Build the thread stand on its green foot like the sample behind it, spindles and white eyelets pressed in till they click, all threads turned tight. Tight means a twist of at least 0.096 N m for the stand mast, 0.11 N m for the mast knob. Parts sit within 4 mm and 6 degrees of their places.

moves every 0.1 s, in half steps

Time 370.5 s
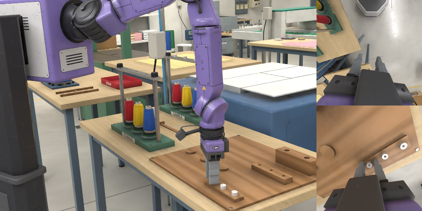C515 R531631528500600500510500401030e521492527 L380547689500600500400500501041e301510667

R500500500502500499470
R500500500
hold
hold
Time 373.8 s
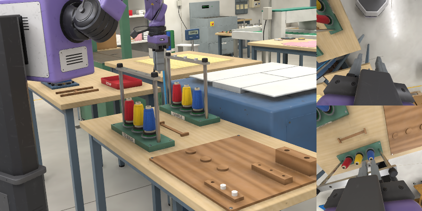C515 R494565642501600499536499407014e488456577 L380547689500600500400500501041e301510667

R397456617503492500500
R392458614503490500500
R388462609501490502500e445522565
R385468606501488502500e446530567
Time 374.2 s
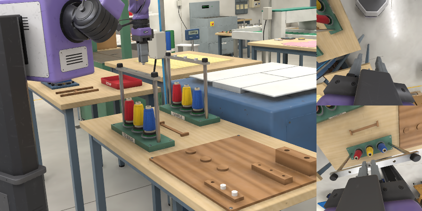C515 R478559659501600500541499409014e479458587 L380547689500600500400500501041e301510667

R387480599501488502500e449536567
R403496584501486502500
R424510562501486502500
R452514536
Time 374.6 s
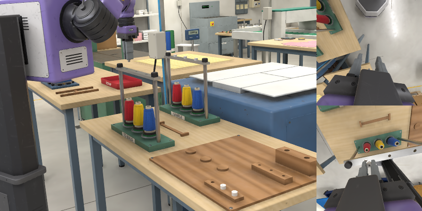C515 R464558671500600500547500412014e472463596 L380547690500600500400500501041e301510667

hold
R492504506
hold
hold
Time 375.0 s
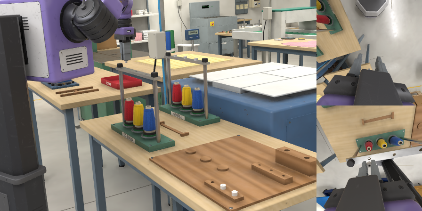C515 R462559672500600500548500413014e471465598 L380547689500600500400500501041e301510667

hold
hold
hold
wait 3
R500520500
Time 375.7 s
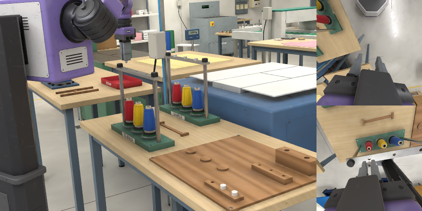C515 R462559672500600500548500412014e471465598 L380547689500600500400500501041e301510667

R500540500
R500544500
R500534500
R500520500
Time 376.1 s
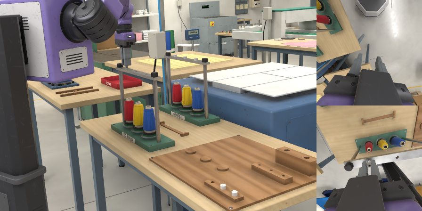C515 R462565673500600500548500412014e471467600 L380547690500600500400500501041e301510667

R499512498
R500510497
R502510499
hold
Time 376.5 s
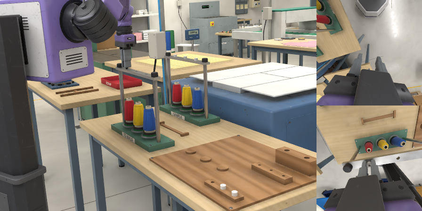C515 R462566672500600500548500413014e471468601 L380547689500600500400500501041e301510667

hold
hold
R500500500
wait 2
R500504500
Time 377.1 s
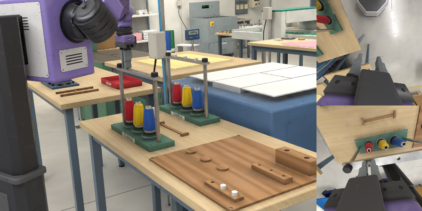C515 R462567672500600500548500412014e471468601 L380547689500600500400500501041e301510667

R500510500
R500516500
R500518500
R500520500
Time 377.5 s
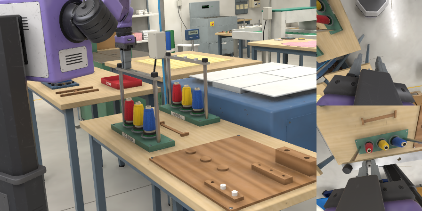C515 R462567672500600501548501412014e471468601 L380547689501600500400501501041e301510667

R500522500
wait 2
R500516500
R500510500
R500504500
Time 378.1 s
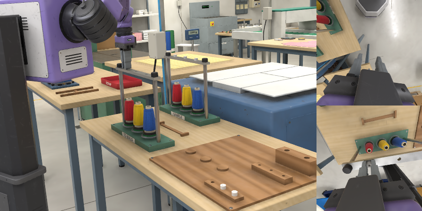C515 R462567672500600501548501412014e471468602 L380547689501600500400501501041e301510667

R500500500
R500498500
R500498500499500498500
hold
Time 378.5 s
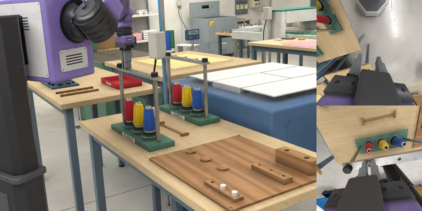C515 R462567673500600500548500412014e470468601 L380547689500600500400500501041e301510667

hold
hold
hold
R502504499
R500508500
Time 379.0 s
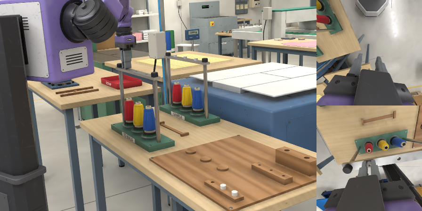C515 R462567672501600500548500412014e470468601 L380547689500600500400500501041e301510667

hold
R499506498
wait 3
R499502498
R500498500
R500496500
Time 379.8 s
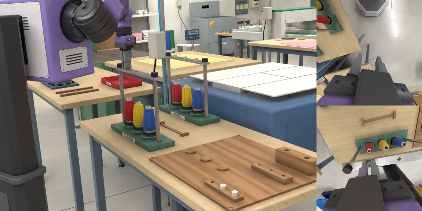C515 R462567672501600500548500412014e470468601 L380547689500600500400500501041e301510667

hold
hold
hold
hold
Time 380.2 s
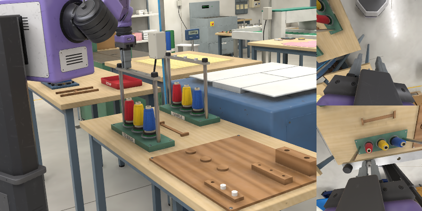C515 R462567672501600500548500412014e470468601 L380547689500600500400500501041e301510667

hold
R500492500
R500486497
R500484497
hold
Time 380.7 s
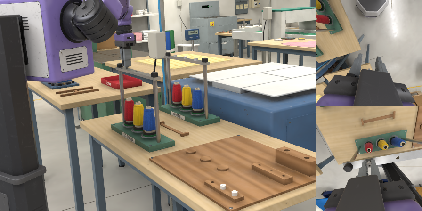C515 R462565672501600500548500412014e470467601 L380547689500600500400500501041e301510667

hold
R500498500
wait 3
R500502500
R500506500
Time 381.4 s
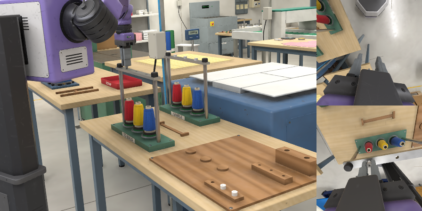C515 R462565672501600500548500412014e470467600 L380547689500600500400500501041e301510667

R500508500
R500512500
R500512500
hold
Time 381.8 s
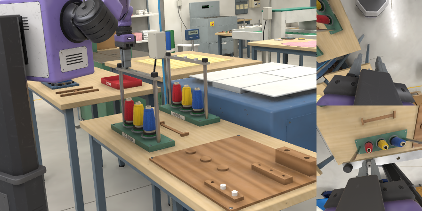C515 R462566672501600500548500412014e470468601 L380547689500600500400500501041e301510667

hold
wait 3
R500502500
hold
R502502499500500500511
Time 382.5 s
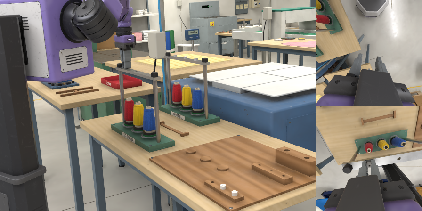C515 R462567672501600500548500412014e470468601 L380547689500600500400500501041e301510667

hold
hold
hold
R500500500
hold
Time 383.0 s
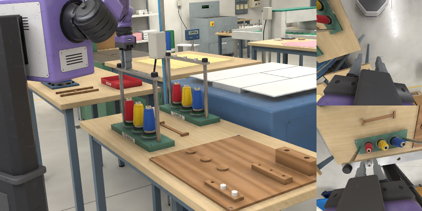C515 R462567672501600500548500412025e470468601 L380547689500600500400500501041e301510667

R500498500
R500488500
R500478500e508492491
R500478500
hold
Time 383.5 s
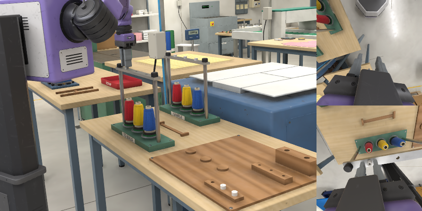C515 R462565672501600500548500412025e470467601 L380547689500600500400500501041e301510667

hold
hold
hold
R499498498500500500475
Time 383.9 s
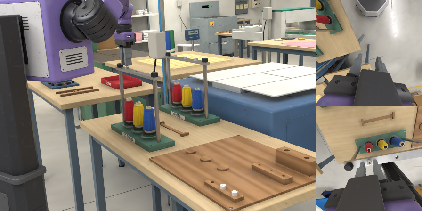C515 R462564672501600500548500412025e471467600 L380547689500600500400500501041e301510667

hold
hold
R500500500
hold
R500506500
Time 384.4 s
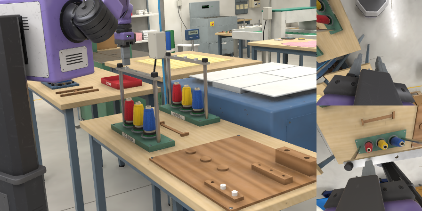C515 R462564672501600500548500412000e471467600 L380547689500600500400500501041e301510667

R500510500
R500512500
R500512500
R500514500
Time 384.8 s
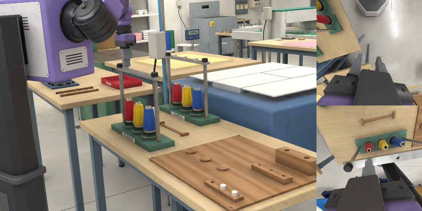C515 R462565672501600500548500412000e471468601 L380547689500600500400500501041e301510667

R502518499
R502526499
R502530499
R502532499
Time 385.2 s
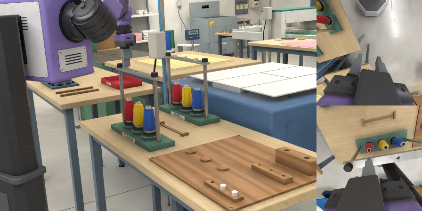C515 R462565672501600501548500412000e471468601 L379547689501600500400501501041e301510667

hold
R502522499
R502512499
R502502499
R502492499
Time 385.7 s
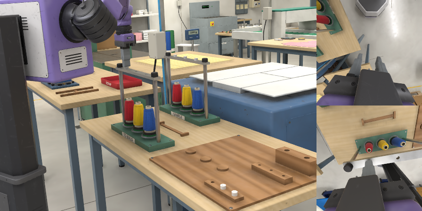C515 R462565672501600500548500412000e470468601 L380547689501600500400501501041e301510667

hold
R502490499500500500525
R499492498
hold
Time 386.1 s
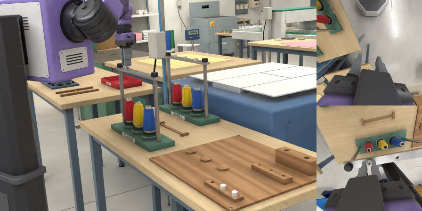C515 R462564672501600500548500412025e470467600 L380547689500600500400500501041e301510667

hold
R500502500
R501512502
R500522500
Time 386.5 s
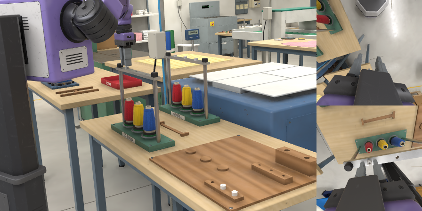C515 R462565672501600500548500412025e470467600 L380547689500600500400500501041e301510667

R500522500
R500516500
hold
hold
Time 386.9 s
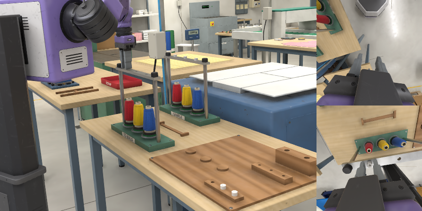C515 R462567672501600500548500412025e470468601 L380547689500600500400500501041e301510667

hold
R502500499500500500475
hold
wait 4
R500498500
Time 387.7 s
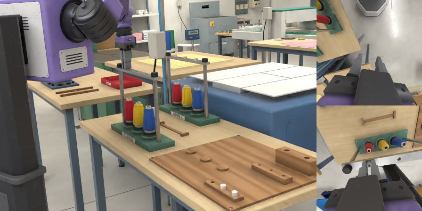C515 R462567672500600500548500412014e470468601 L380547689500600500400500501041e301510667

hold
hold
R500498500
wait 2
R500490500
R500482500
R500482500
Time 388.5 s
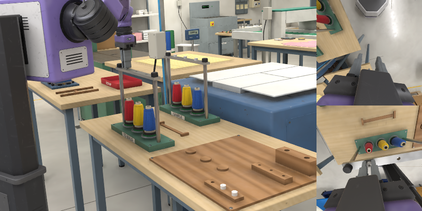C515 R462566672500600500548500412014e470468601 L380547689500600500400500501041e301510667

hold
hold
hold
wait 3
R500504497
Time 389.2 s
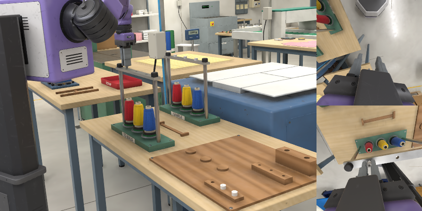C515 R462565672501600500548500412014e470467601 L380547689500600500400500501041e301510667

R502508499
R502512499
R500512500
hold
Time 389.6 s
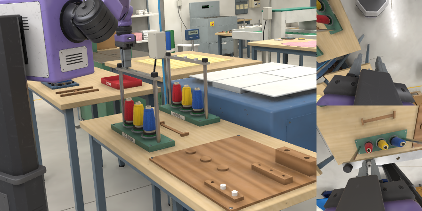C515 R462566672500600500548500412014e470468601 L380547689500600500400500501041e301510667

hold
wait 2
R500502500
hold
hold
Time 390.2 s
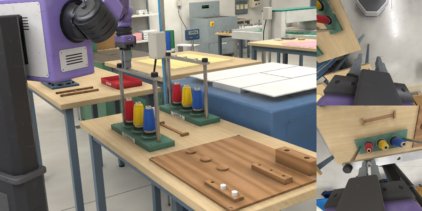C515 R462567672501600500548500412014e470468601 L380547689500600500400500501041e301510667

R500502500500500500511
hold
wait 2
R502498499
R502488499
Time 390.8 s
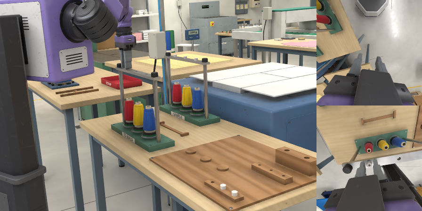C515 R462567672501600500548500412025e470468601 L380547689500600500400500501041e301510667

R502478499
R500478500
hold
hold
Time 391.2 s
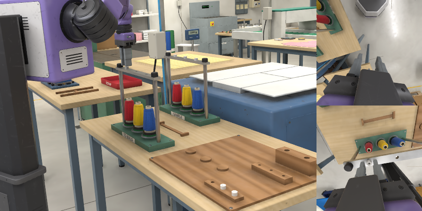C515 R462564672501600500548500412025e470467600 L380547689500600500400500501041e301510667

hold
hold
R500500500500500500475
hold
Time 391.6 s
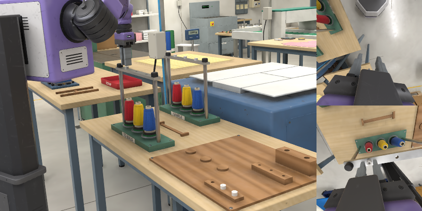C515 R462564672501600500548500412008e470467600 L380547689500600500400500501041e301510667

hold
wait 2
R500504500
R500508500
R502512499
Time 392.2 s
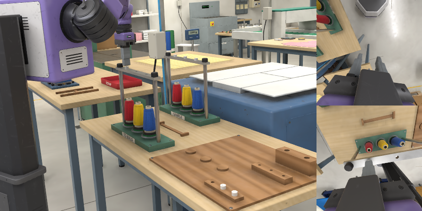C515 R462564673501600500548500412000e470467601 L380547689500600500400500501041e301510667

R502512499
R500516497
R499518498
R499526498
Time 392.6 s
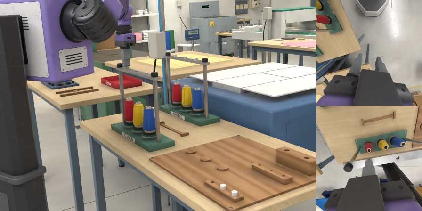C515 R462565672501600500548500412000e470467601 L380547689500600500400500501041e301510667

R500530500
R500532500
hold
R500522500
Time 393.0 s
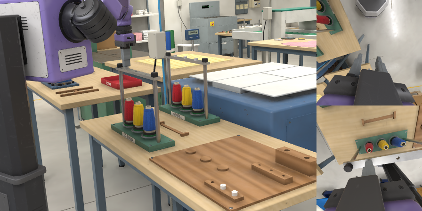C515 R462565672501600501548501412000e470468601 L379547689501600501400501501041e301510667

R500512500
R500502500e507500497
R499492498e508496494
Re506496495
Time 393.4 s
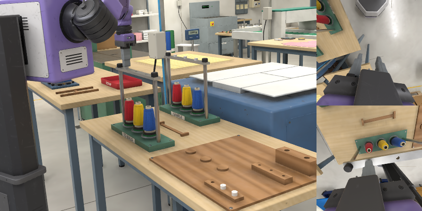C515 R462565672501600500548500412000e470468601 L380547689500600500400500501041e301510667

R499490498500500500525
hold
hold
hold
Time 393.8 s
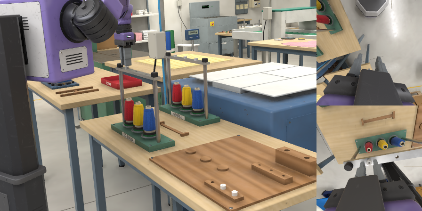C515 R462564672501600500548500412025e471467600 L380547689500600500400500501041e301510667

R501502502
R501512502
R502522499
R502522499
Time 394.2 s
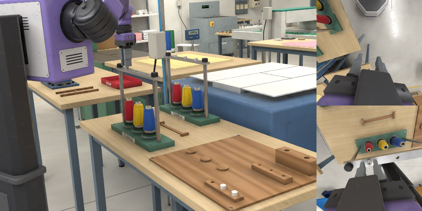C515 R462565673501600500548500412025e471467601 L380547689500600500400500501041e301510667

R502516499
R500508500
hold
hold
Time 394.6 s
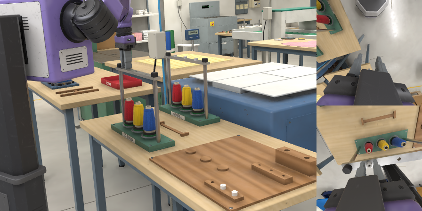C515 R462567672501600500548500412025e471468601 L380547689500600500400500501041e301510667

hold
R500500500500500500475
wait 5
R500498500
hold
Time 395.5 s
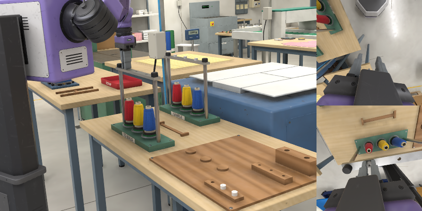C515 R462567672501600500548500412014e471468601 L380547689500600500400500501041e301510667

hold
R502498499
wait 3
R500478500
R500460500
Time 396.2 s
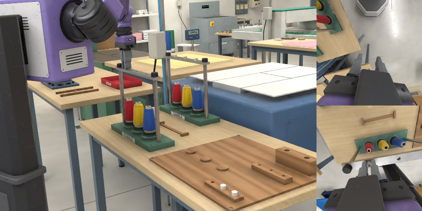C515 R462567672501600500548500413014e471468601 L380547689500600500400500501041e301510667

R500456500
hold
hold
hold
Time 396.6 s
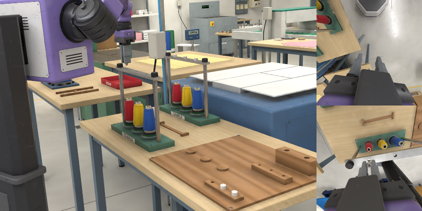C515 R462561672501600500548500412014e470466599 L380547689500600500400500501041e301510667

hold
hold
hold
R500512500
R499522498
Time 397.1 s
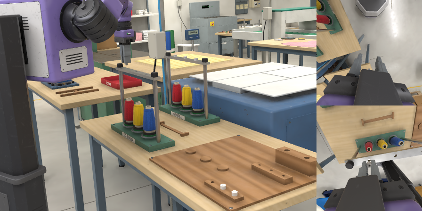C515 R462562672501600500548500412014e470466599 L380547689500600500400500501041e301510667

R500526500
R500522500
R500514500
R500510500
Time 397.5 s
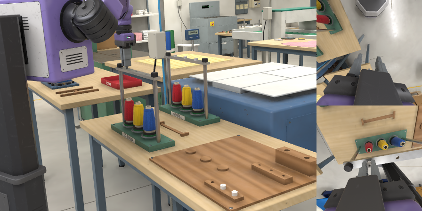C515 R462565672501600500548500412014e470467601 L380547689500600500400500501041e301510667

R499510498
R500510500
hold
R500504500
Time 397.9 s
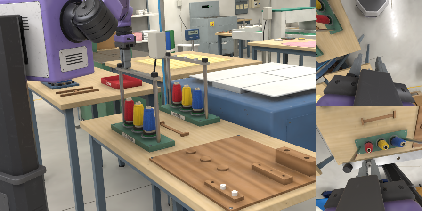C515 R462566672501600500548500413014e470468601 L380547689500600500400500501041e301510667

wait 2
R500502500
hold
R500504500
hold
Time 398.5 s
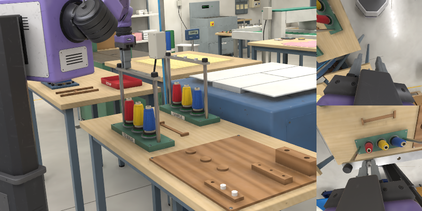C515 R462567672501600500548500412014e470468601 L380547689500600500400500501041e301510667

hold
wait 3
R500502500
hold
hold
